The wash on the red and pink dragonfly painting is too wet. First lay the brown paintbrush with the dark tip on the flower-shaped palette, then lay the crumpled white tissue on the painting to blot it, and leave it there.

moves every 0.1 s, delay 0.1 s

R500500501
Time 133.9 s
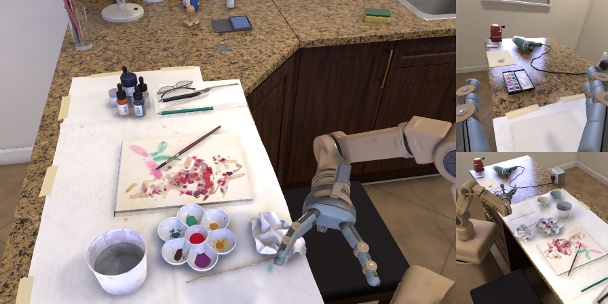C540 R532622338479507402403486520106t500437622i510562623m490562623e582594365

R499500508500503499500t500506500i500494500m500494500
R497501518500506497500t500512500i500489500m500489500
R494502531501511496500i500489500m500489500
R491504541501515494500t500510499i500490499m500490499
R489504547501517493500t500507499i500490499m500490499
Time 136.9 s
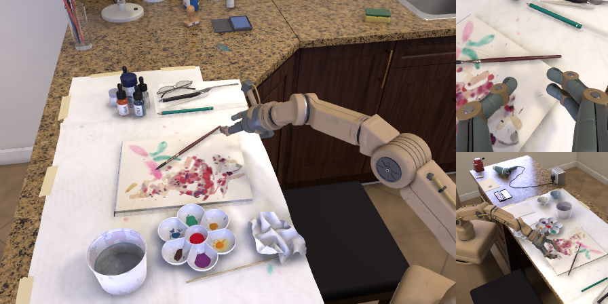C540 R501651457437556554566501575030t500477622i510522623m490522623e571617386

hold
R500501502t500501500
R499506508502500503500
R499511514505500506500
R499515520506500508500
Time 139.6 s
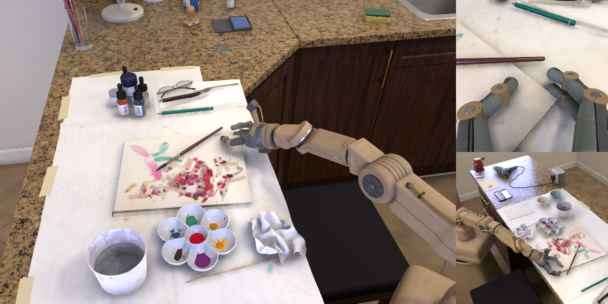C540 R501667468430543557564503577030t500478622i510522623m490522623e572632393

R508500490495499496500m500498499
R508500488495498496500
R508500488495498496500
R508500487495499495500
R508499487496499496500
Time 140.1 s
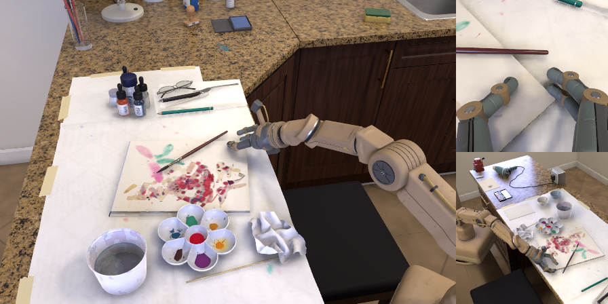C540 R506667462433554550562505578030t500478622i510522623m490522623e574622391

R506496490496498497500m500498500
R504491495497499498500
R500486500500499499500m500497500
R494483505502499502500m500499500
R485486510505498505500m500501500
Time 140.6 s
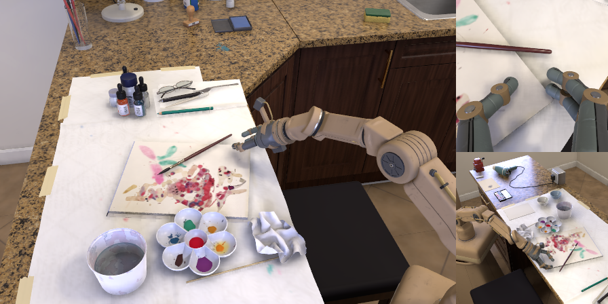C540 R507663459433557547560505580029t500478622i510522623m490520623e575619390

R478491512508498507500
R478494512508498507500
R483495510507498505500
R491497506504499503500
hold
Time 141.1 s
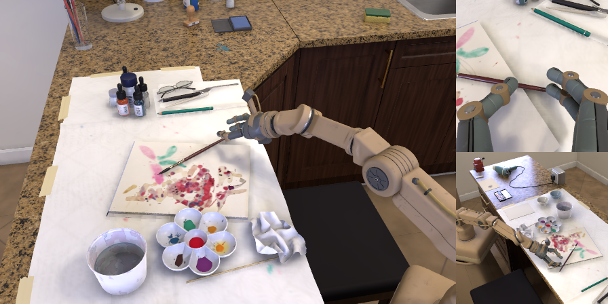C540 R497658464426545551557501582029t500478622i510522623m490521623e571632393

hold
hold
R499502505502502503500
R497505509504504505500
R497508511505506506500
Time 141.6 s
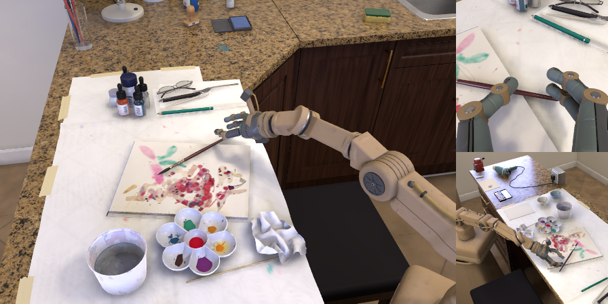C540 R497659466426541553559501581029t500478622i510522623m490521623e570634393

R497511511505507507500
R498514508503505505500
R499515504
R500510500500500499500
R501504497498500497500
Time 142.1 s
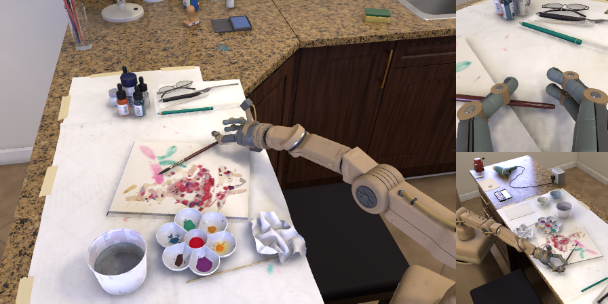C540 R495665469428533561565501576029t500478622i510522623m490521623e569642393

R501500496497500497500
R501499496497500497500
R501500496497500496500
R501500495496500496500
R502499494496499496500
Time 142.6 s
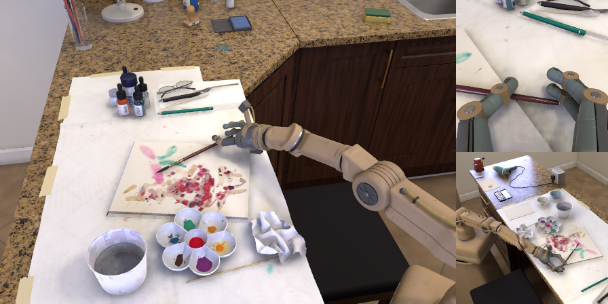C540 R495666467430541559565502576029t500478622i510522623m490521623e568637392

R503499494496499495500
R503499493495500494500
R503500491495500494500
R503500491495500494500
R503500491494500494500
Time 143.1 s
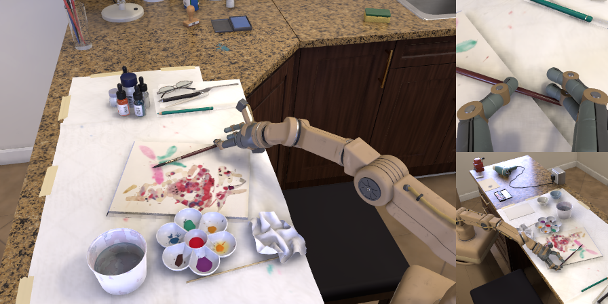C540 R497666462435553554564501577029t500478622i510522623m490521623e568632391

R503499490494500493500
R503499488494500493500
R504500485494500493500
R503500484494500493500
R502499482493499492500
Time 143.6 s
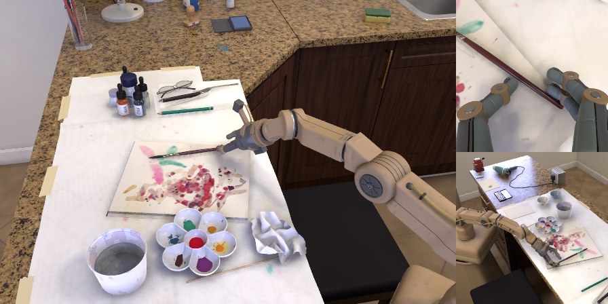C540 R498666456442565549565501576030t500478622i510522623m490524624e567628388

R501500480493499492500
R501500479494499493500m500496499
R499500478494498494500m500495499
R497500479495498494500m500494499
R497498481496497495500m500493499
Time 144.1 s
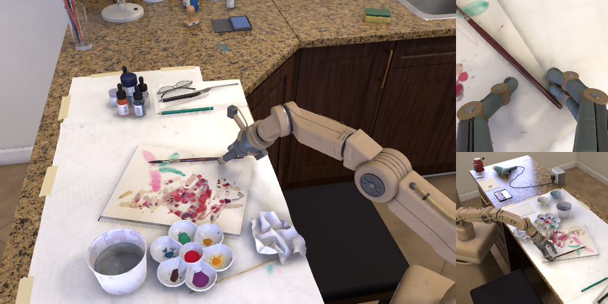C540 R499666445450577539563501578031t500478622i510522623m490525624e565625385

R497492490499496497500m500492499
R498487500503495500500
R497490504507492501500m500499500
R496496505509490502500m500502500
R495499505509489502500m500503500
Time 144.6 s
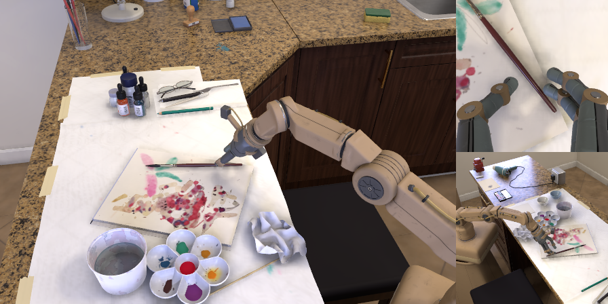C540 R496662441448577538554495584028t500478622i510522623m490518623e565623384

R495499505509488502500
R494499505510488502500
R494499505510489502500
R494499505509489502500
R494500505509489502500
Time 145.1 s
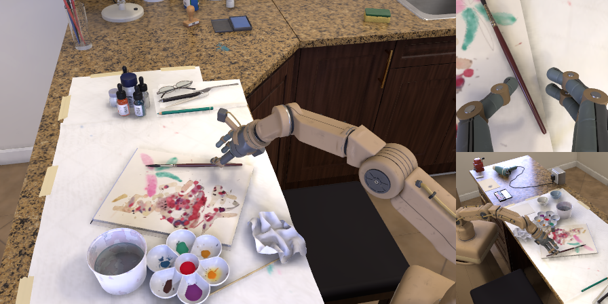C540 R493661444438568539535481591029t500478622i510522623m490521623e566622385

R494499505510489502500
R495499505509488502500
R495499505509488502500
R495500504509489502500
R496500503507492502500
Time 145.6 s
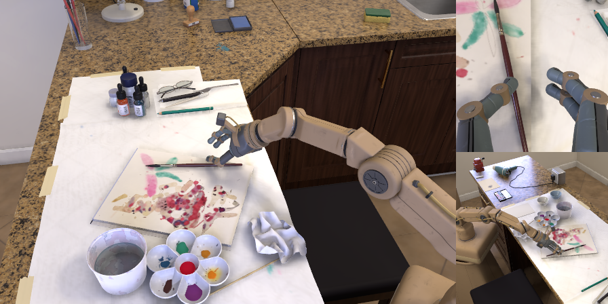C540 R489660446427559535516465592029t500478622i510522623m490521623e567625387

R497499503505495501500
R498499502502497500500
R500500501
hold
hold
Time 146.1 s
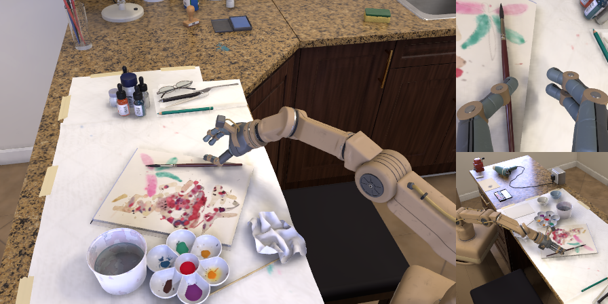C540 R488660447424556533510460591029t500478622i510522623m490521623e567628388

R501502496500495500500t500503500i500497500m500498500
R502504491499490499500t500506500i500495500m500496500
R503506489498488498500
R503509490498488498500t500505500i500495500m500496500
R501511495499492499500t500501500i500499500m500500501
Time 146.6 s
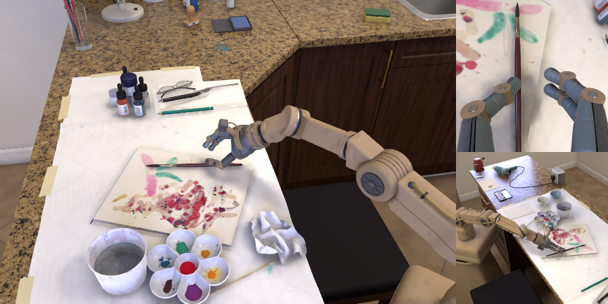C540 R489663442421558521496461592021t500483622i510518623m490518623e568631390

R499512499t500505498i500497499m500497499
R500508500t500501500i500498500m500498500
Rt500503499i500498499m500497499
Rt500505499i500495499m500495499
Rt500497501i500499500m500499500
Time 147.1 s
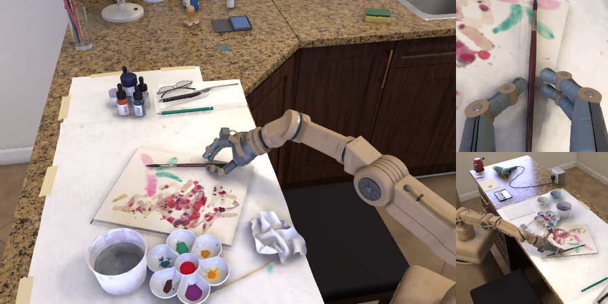C540 R489666441421559517492462592013t500488621i510515623m490515623e568633391

Rt500497501i500500501m500496501
Rt500504502m500494499
R500501501t500504502m500493499
Rm500492498
Rt500504501m500493498
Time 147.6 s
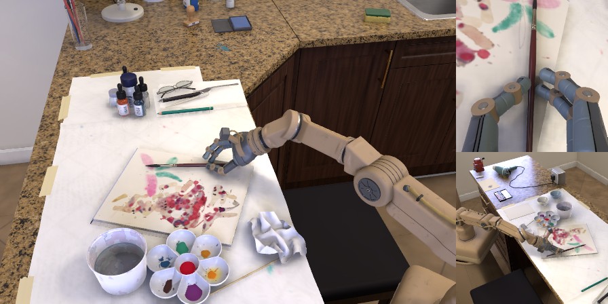C540 R489666441421559517492462592004t500493622i510514623m490508622e568634391

Rm500492497
Rm500491496
Rt500502499
Rt500501498m500491496
Rt500497498
Rt500497498m500491496
Rt500497498
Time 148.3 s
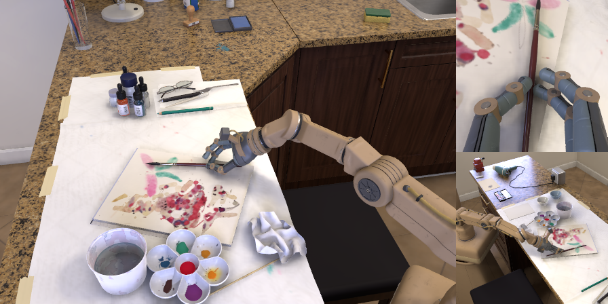C540 R489666442421559517492462592005t500491622i510514623m490506621e568634391

Rt500499498m500491496
hold
R502500500t500504502m500497499
R504500499t500504502m500496498
R509499498499500499500m500495498
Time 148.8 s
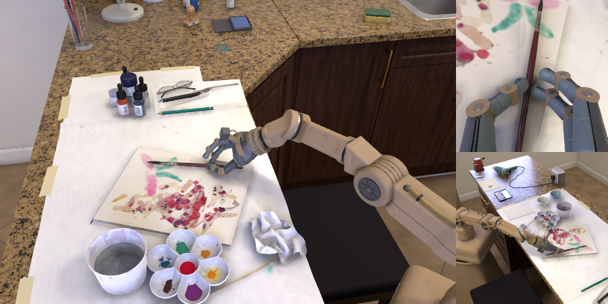C540 R489666441421559517492462592005t500490622i510514623m490504621e568631391

R515500496499501497500t500505501m500492497
R520500495499501496500t500506500m500492496
R523500493499501496500t500506499m500491496
R524500493499501496500t500505497
R525501493499500496500t500500498m500491495
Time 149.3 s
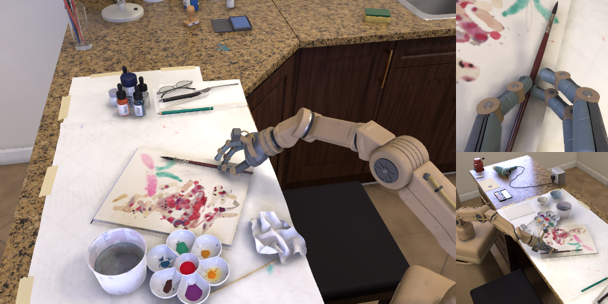C540 R499666438424563518491463593000t500494624i510514623m490503621e574616387

R525501493498500495500
R524501493498501495500
R521501494499501496500
R516502496499500497500
R509502498
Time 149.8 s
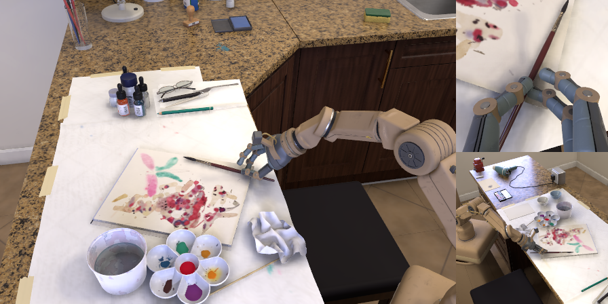C540 R511666435429568518490465593000t500493622i510514623m490500619e579607384

hold
hold
hold
R500500501t500499500m500501501
R500499501t500500501m500499500
